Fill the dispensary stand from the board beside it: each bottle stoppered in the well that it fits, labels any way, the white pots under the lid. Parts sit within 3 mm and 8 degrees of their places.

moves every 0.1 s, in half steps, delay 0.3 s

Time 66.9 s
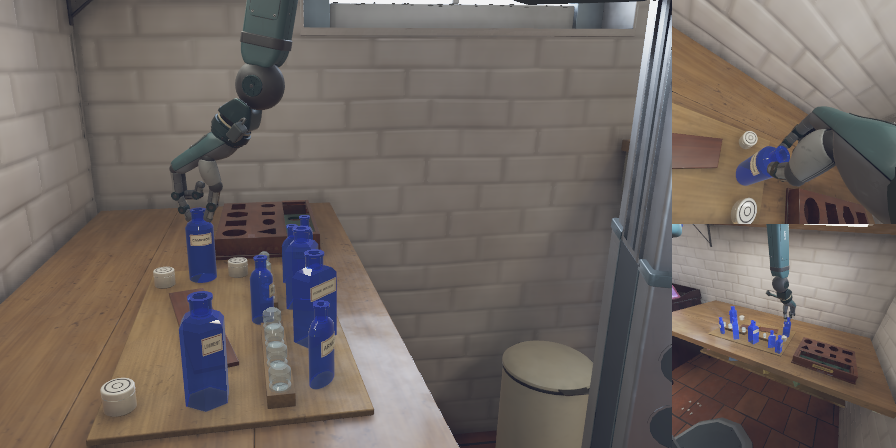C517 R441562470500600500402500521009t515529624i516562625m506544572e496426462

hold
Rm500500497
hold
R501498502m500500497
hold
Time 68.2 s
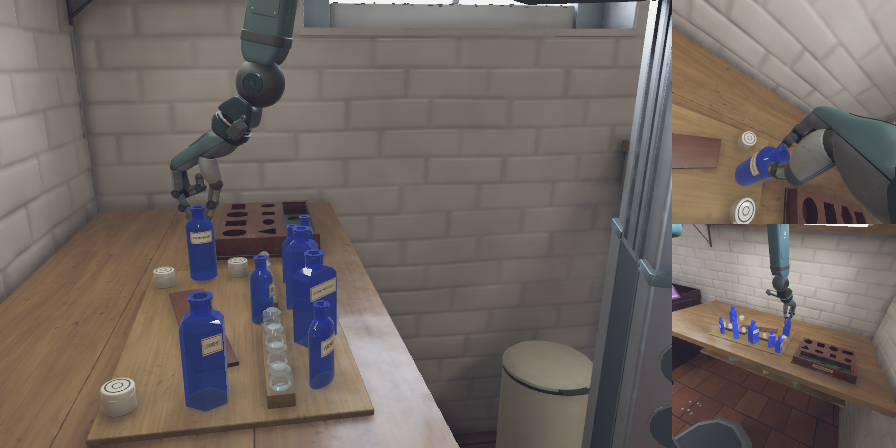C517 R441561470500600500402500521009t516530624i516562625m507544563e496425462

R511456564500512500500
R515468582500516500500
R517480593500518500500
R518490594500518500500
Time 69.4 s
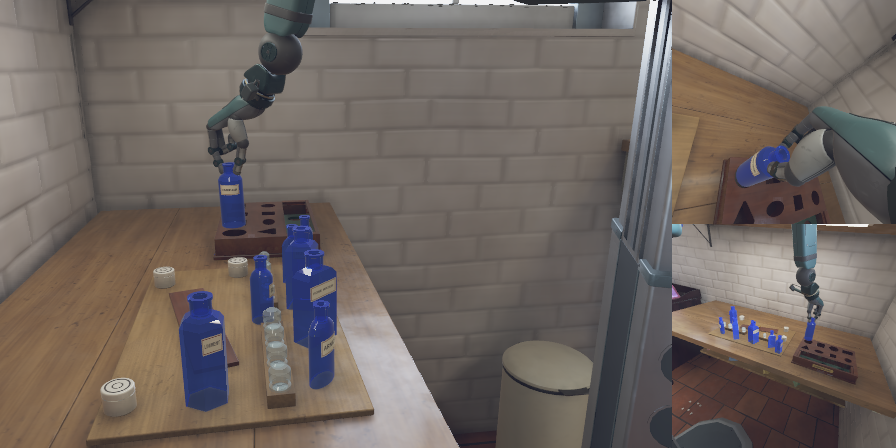C517 R448550508500600500411500546009t516530624i516562625m507544563e505416482

hold
R500508500
R500518500
R501526502
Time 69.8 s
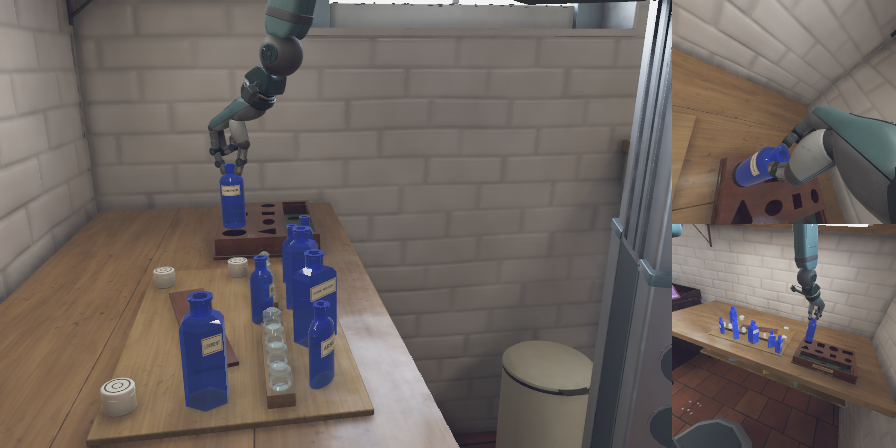C517 R448550509500600500411500546009t516530624i516562625m507544563e506416483

R499528503
R498518501
hold
hold
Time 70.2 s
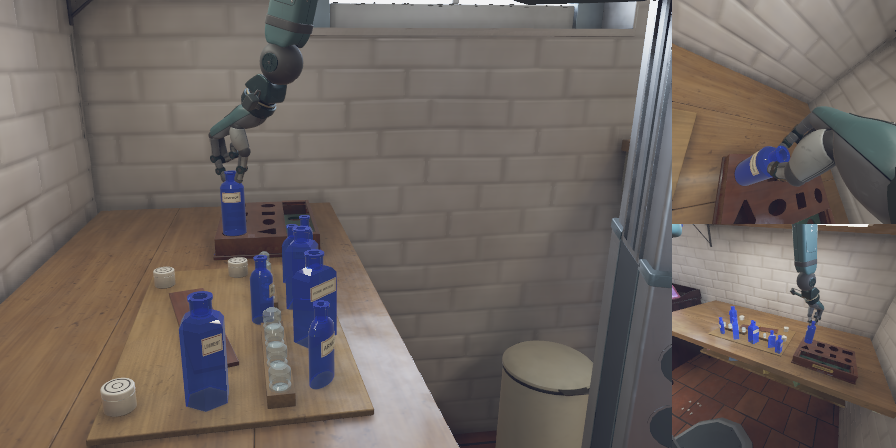C517 R448555509500600500411500547009t516530624i516562625m507544563e505420484

hold
R502508499
R502518496
R502522496
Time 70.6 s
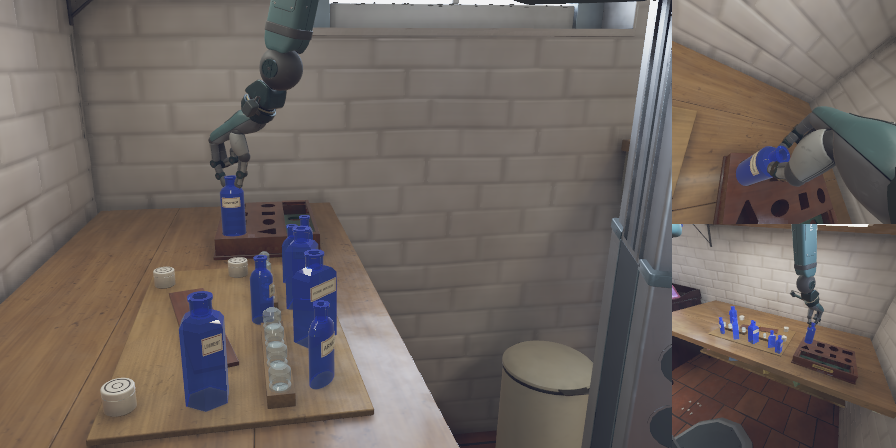C517 R448556509500600500411500546009t516530624i516562625m507544563e505422484

R502522499
R502516499
R500510500
hold
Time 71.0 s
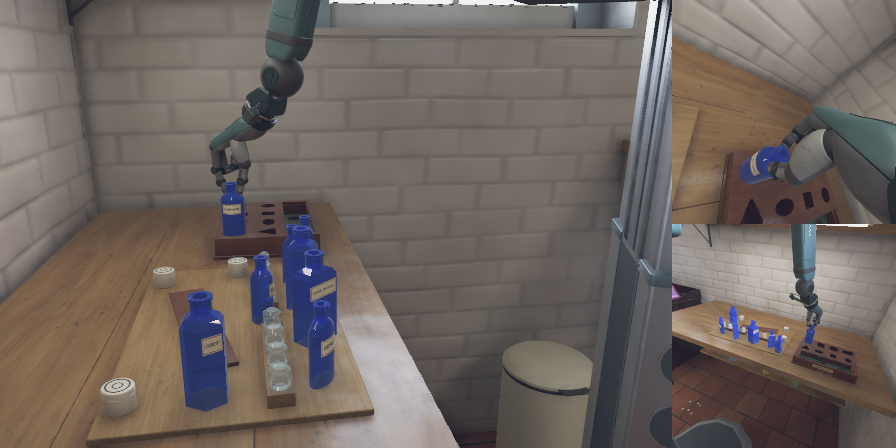C517 R448560509500600500411500546009t516530624i516562625m507544563e504425484

hold
hold
Rt501505499i501495499
Rt500501500i500499500
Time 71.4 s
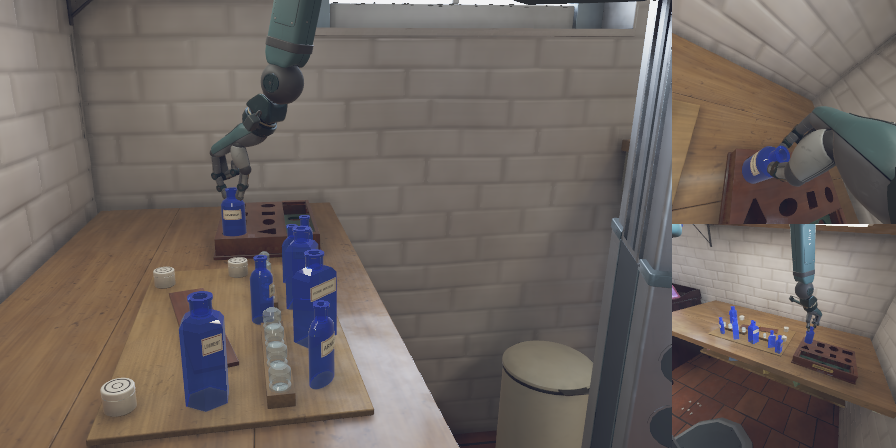C517 R448562509500600500411500546009t516529624i516563626m507544563e504428484

Rt500498500i500502500
Rt500496500i500504500
Rt500492500i500509500m500500502
Rt500492500m500499506
Rt499496500m500499509
Rm500499507
Rt500501500m500500505
Rm500501503
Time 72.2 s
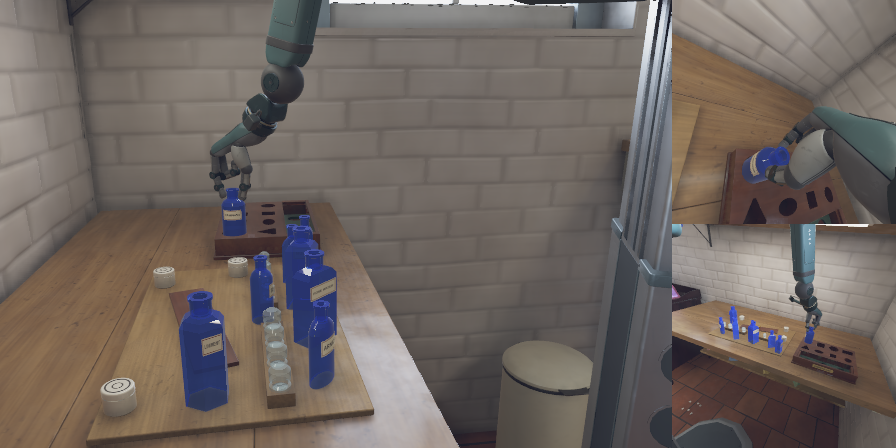C517 R448562509500600500411500546020t516522624i516571626m506544565e504427484

hold
hold
R502490499i499499499
R502478496500498500500
R505460490502494499500
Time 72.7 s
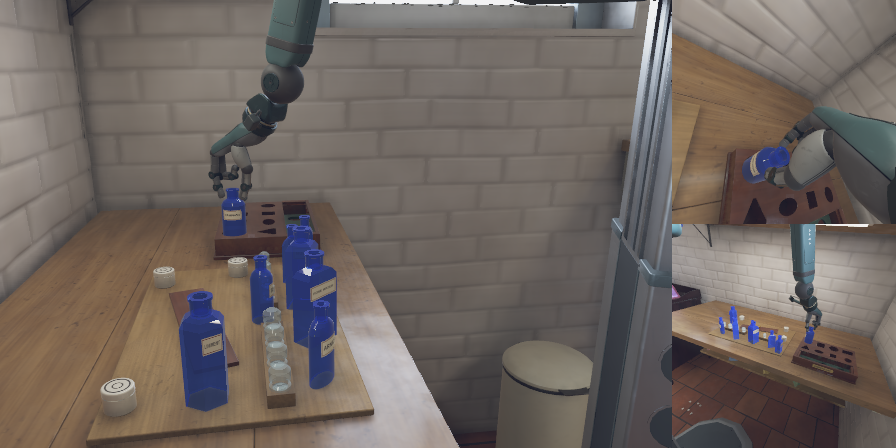C517 R448562509500600500411500546022t515521624i516573626m507544573e504427484

R509448480503492498500
R516442464508486498500
R525448449510478496500
R532464433513472494500
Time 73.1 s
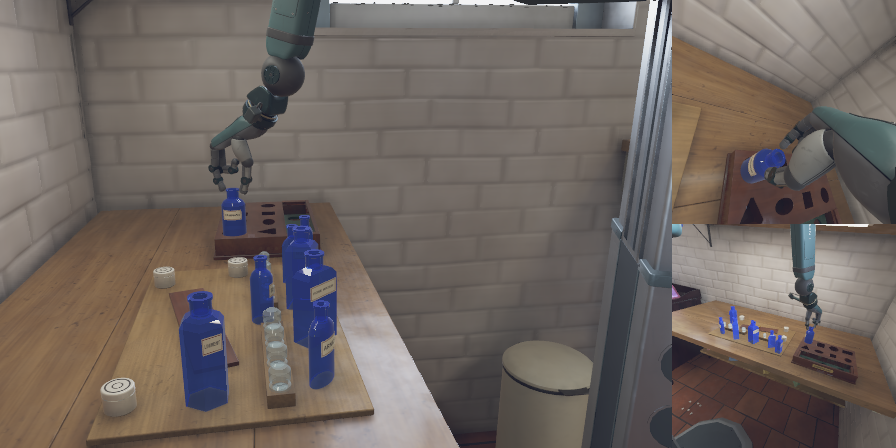C517 R449558508500600501411500545021t515522624i515572625m507544574e504422483

R534478425513468494500
R534490422514466496500
R536496421515466498500
R537500423515466498500
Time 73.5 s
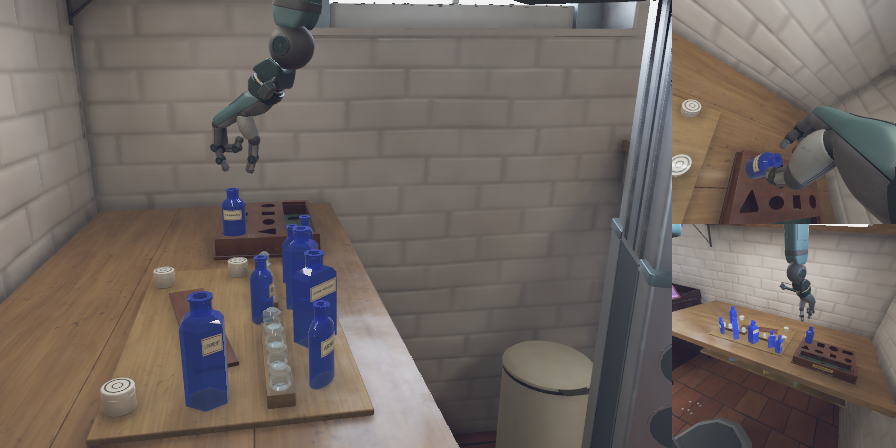C517 R454547498502600508405499530021t515522624i515572625m507544574e505410478

R537500423515466498500
R536498421513466499500
R536498421514466501500
R537500423514466503500
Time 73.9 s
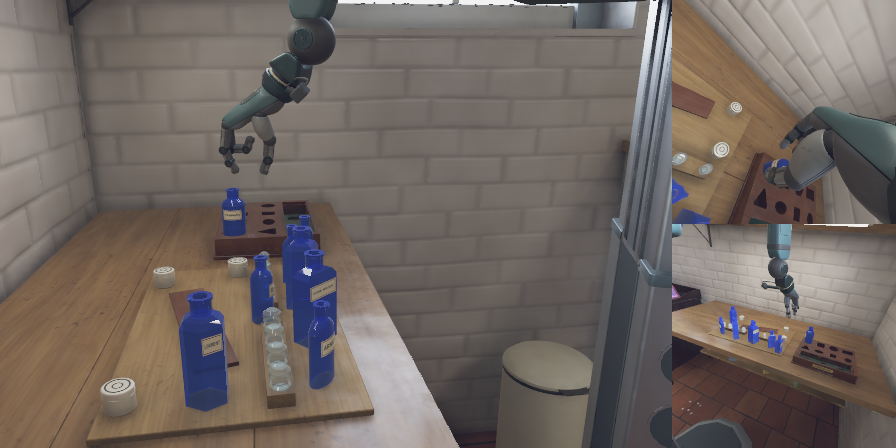C517 R462545482500598520400499505021t515522624i515572625m507544574e503406469

R538500425514466503500
R538500425514466503500
R538500425512466504500
R539500427512466504500
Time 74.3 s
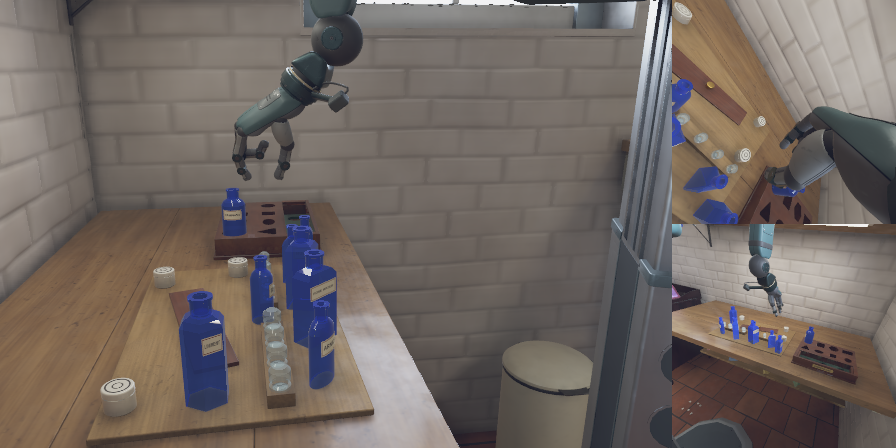C517 R470545466493595530402500480021t515522624i515572625m507544574e501406459

R539500427513466506500
R538500428511466507500
R539500429511466507500
R539500429511464510500
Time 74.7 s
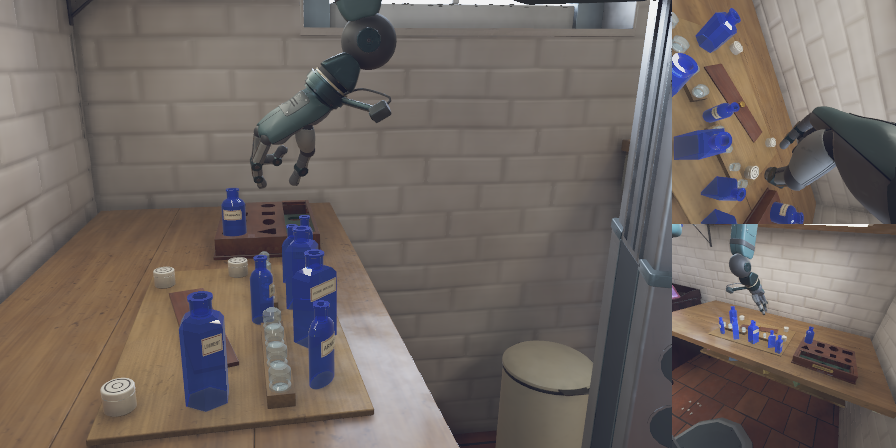C517 R478544450481591537411500455021t515522624i515572625m507544574e499408448

R539500429511464510500
R540502431509466511500
R538506432508466509500
R536516436506468510500
